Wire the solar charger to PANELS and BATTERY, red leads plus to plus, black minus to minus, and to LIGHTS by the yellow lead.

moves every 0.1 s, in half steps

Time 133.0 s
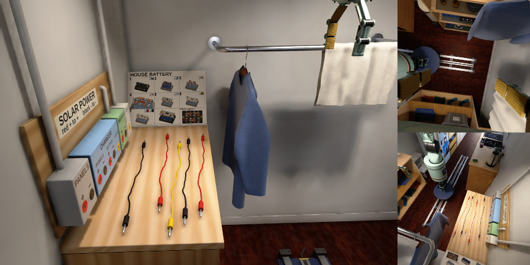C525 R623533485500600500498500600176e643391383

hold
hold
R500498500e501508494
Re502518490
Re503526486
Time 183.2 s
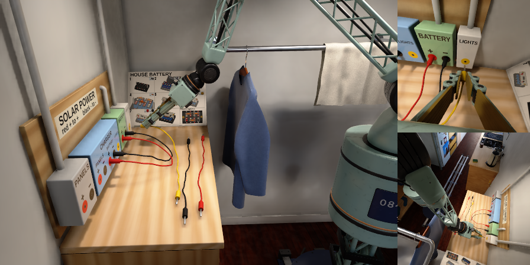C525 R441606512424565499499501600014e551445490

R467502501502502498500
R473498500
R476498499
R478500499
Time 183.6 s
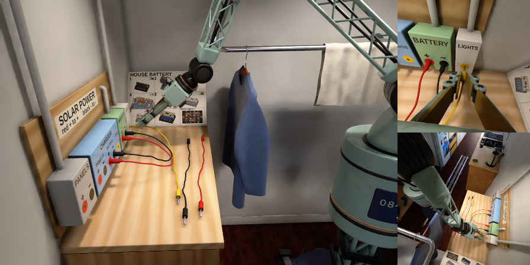C525 R435606512424565500500500600014e549446489

R480500500502500502500
R480500500501500504500
R475500501
R475500501499500504500
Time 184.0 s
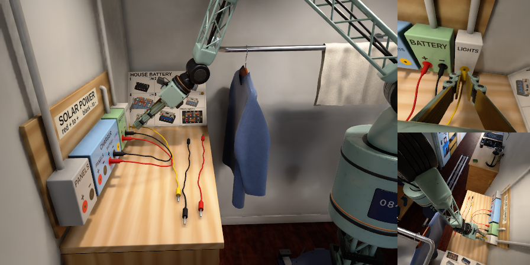C525 R432606512424565500500500600014e547448488

R473498500
R469500499
R473498500
R473498500
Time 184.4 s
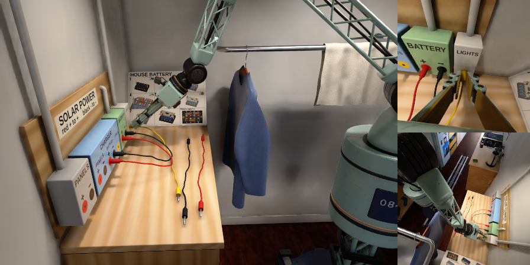C525 R429606512424565500500500600014e546449488

hold
hold
hold
R490500500
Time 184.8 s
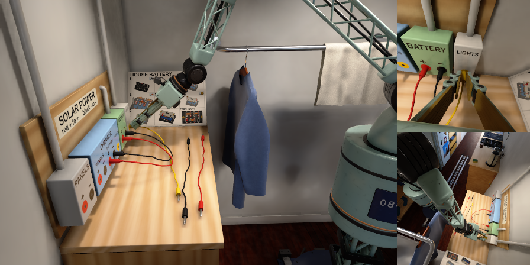C525 R429606512424565500500500600014e546449488

R496500501500500502516
R498502500500500500500
hold
hold
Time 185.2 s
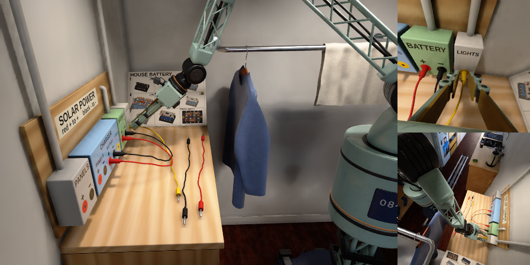C525 R429607512424565500500500600030e546449488

hold
R502498500
R502498500
R514488501
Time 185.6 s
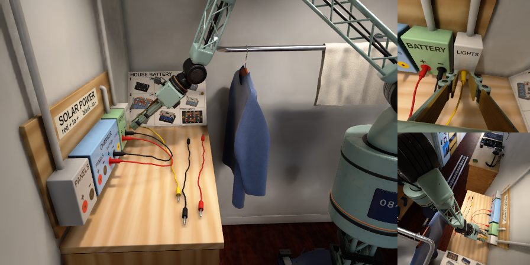C525 R429606512424565500500500600030e546449488

R529476496500498500500
R547466480500486500500
R558470460500474500500
R558480439500460500500
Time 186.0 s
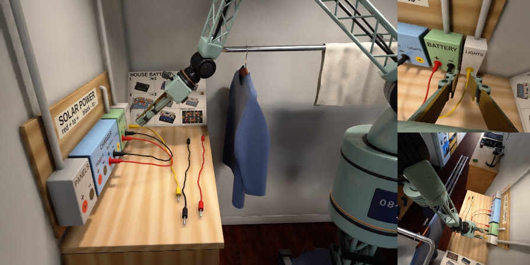C525 R439600507424565492489499599030e553442488

R556490424498450498500
R549500417498444498500
R547502418497442497500
R545504416497442497500
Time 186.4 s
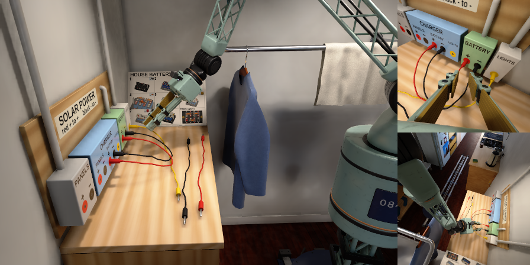C525 R449599490433565466453498588030e557440491

R545504416497442497500
R545504416497442497500
R545504418498442498500
R545504418498442498500
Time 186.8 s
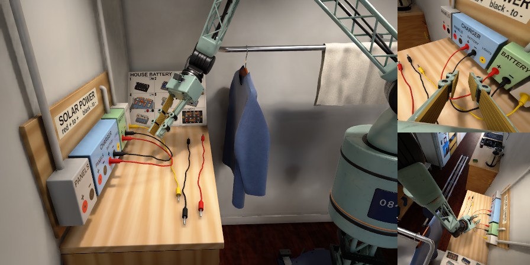C525 R459600473451566444423498564030e555442492

R545502416497442497500
R545506416497442497500
R545506418498444498500
R543506417498444498500
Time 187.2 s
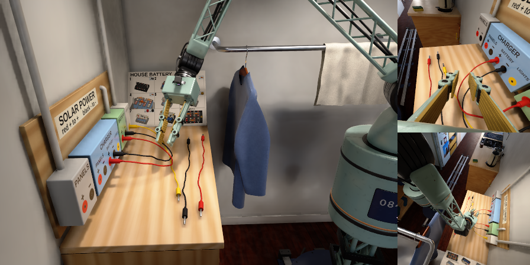C525 R468600456476567430405499531030e549446488

R543512417498444498500
R543528417498444498500
R540542423498450498500
R527560442498466500500
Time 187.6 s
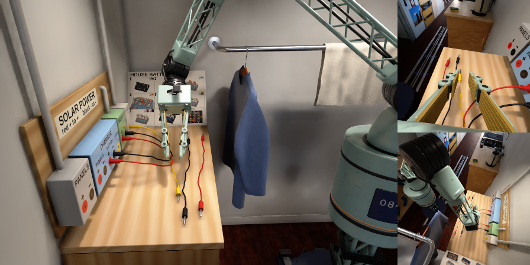C525 R476606440503567426400499495030e540452480

R513570468498484500500
R505562487
R500546492
R501524496
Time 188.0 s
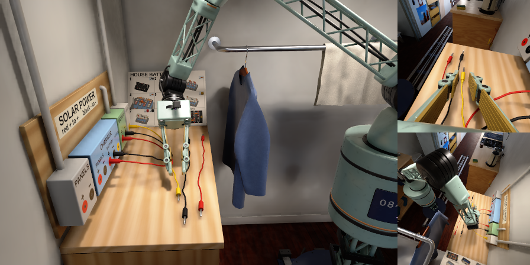C525 R478618436507566426400500491030e532462479

hold
hold
hold
R500512492
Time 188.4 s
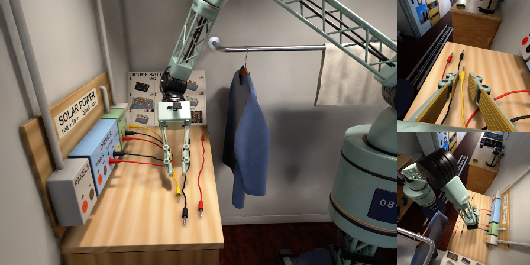C525 R477618436506567426400499491030e532462479

R502524482
R502542472
R504548470500500498500
R504542474
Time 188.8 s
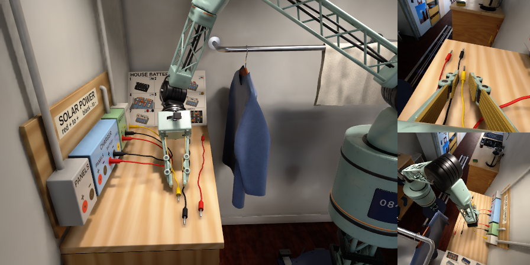C525 R478627431507567426400500491030e528467477

R502528482500500500469
hold
hold
hold
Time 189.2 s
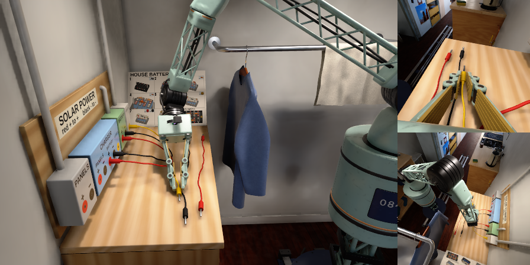C525 R479628430507566426400501491014e526469476

hold
hold
R498504498
R497486497
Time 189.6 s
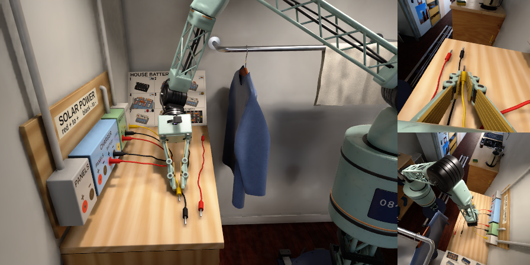C525 R479628430507566426400501491014e526469476

R496462499500502502500
R492430507500510500500
R486412519500524500500
R475424531500540500500
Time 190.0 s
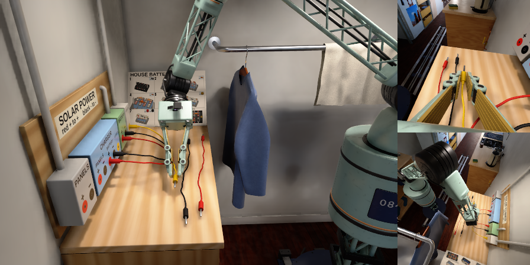C525 R476614432498567426400500503014e534458476

R467452540498554500500
R461476545498560502500
R463486547498562502500
R463490547500562502500
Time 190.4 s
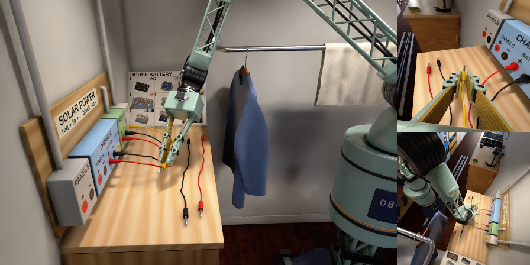C525 R468609441468566432410501544014e543448480

R463490545502562500500
R466488544502562500500
R466490542502560500500
R466490542502556500500
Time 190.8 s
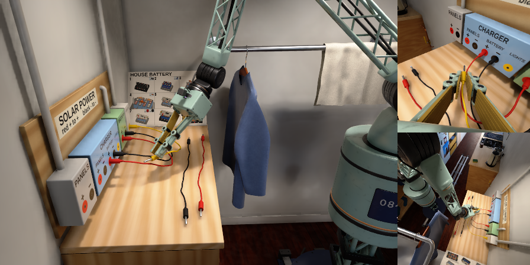C525 R461607450442565451436501577014e549442477

R467492540502554500500
R469490538504552501500
R469492536504552499500
R468494534502550498500
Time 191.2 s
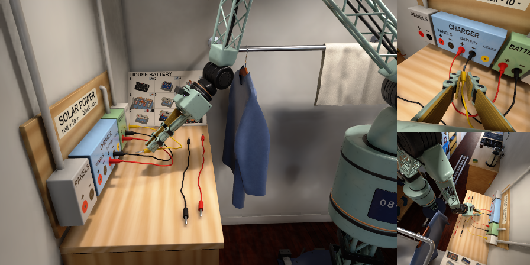C525 R455605458429566474467501594014e551438470

R464494533502550500500
R460496534504548501500
R459502526504540501500
R458510515504526501500
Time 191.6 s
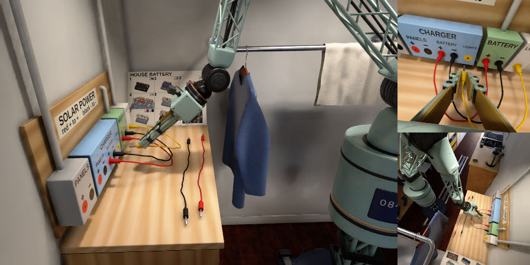C525 R447605464425566496496501600014e549437461

R462512506
R478508499
hold
hold
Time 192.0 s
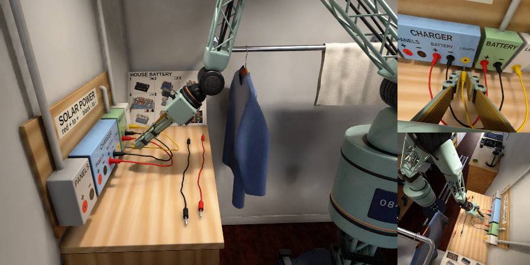C525 R444606464425566499498500600014e546439458

hold
hold
R482496500500504500500
R465496501500506500500
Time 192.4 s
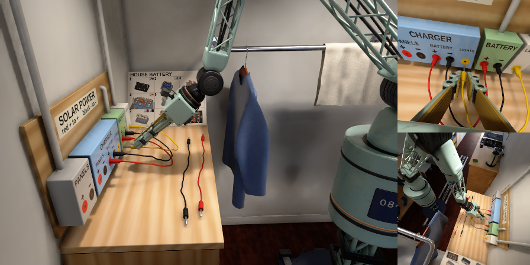C525 R441606464424566500500500600014e546440458

R461498500
R471498500
R478498499
R478498499
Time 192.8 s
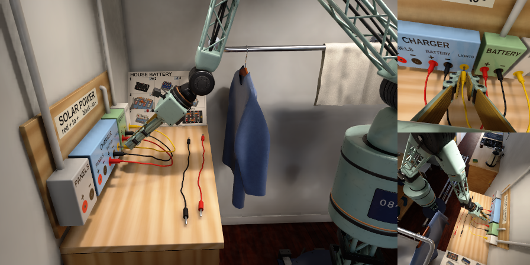C525 R435606464425566501501500600014e544441456

R478500499499500504500
R473498500
R471502500501500506500
R471498500
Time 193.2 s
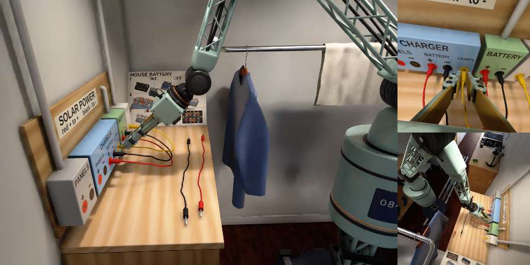C525 R433606464425566501501500600014e543442456

R467500501
R463500500
R467502501
R473500500
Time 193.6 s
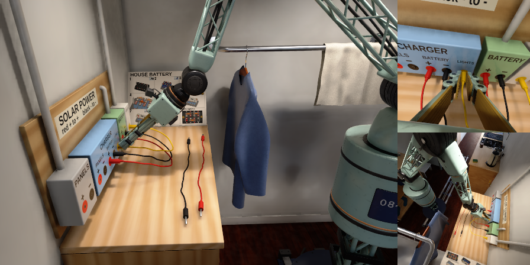C525 R430606464425566501501500600014e542443456

R473500500
hold
hold
hold
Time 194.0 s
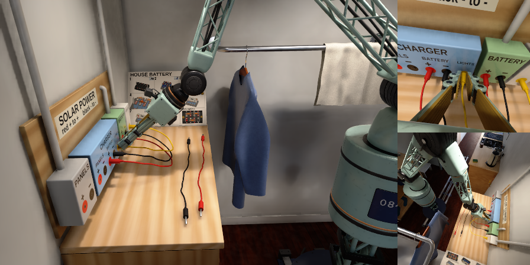C525 R429606464425566501501500600014e542443456

R490500500
R496498499500502502516
R498498500
hold
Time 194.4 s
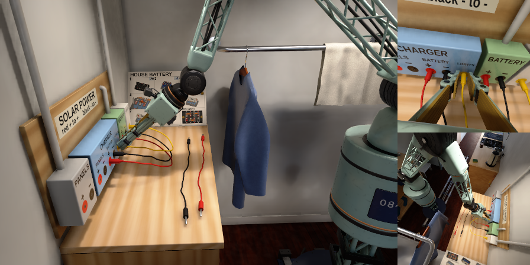C525 R429605464425566501502500600029e542443455

hold
R504500501
R516488501
R531474499500496500500
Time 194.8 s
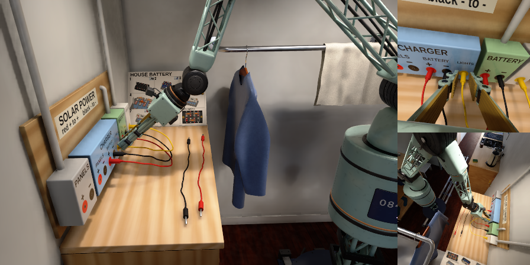C525 R431604464424565501501500600031e543442455

R553466483500482500500
R567470466500468500500
R567482455500458500500
R556492449498454498500
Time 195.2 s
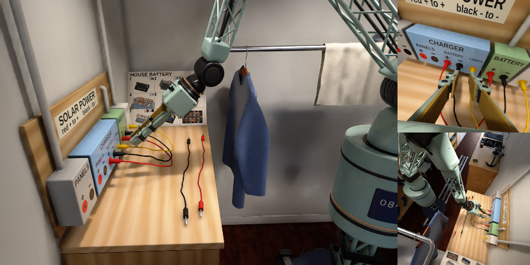C525 R444598457425565486480498598031e551435459

R550500448498450498500
R551502446498448498500
R553504444497444497500
R554506440497442497500
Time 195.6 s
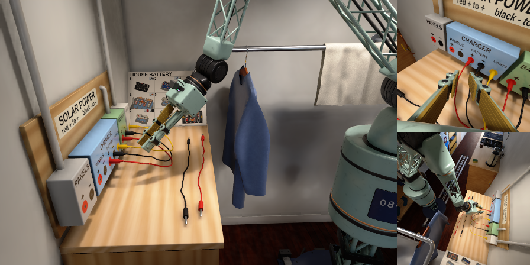C525 R454599446436566461447498585031e553434465

R556504441497440497500
R557504437497438497500
R557506439498438498500
R559506437498438498500
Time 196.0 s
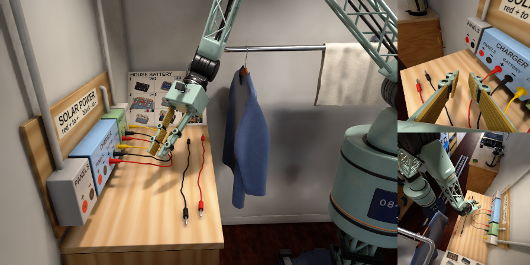C525 R465599433457567439418498557031e552436469

R561504436498438498500
R559506437498438498500
R559512437498438498500
R559524437498438498500
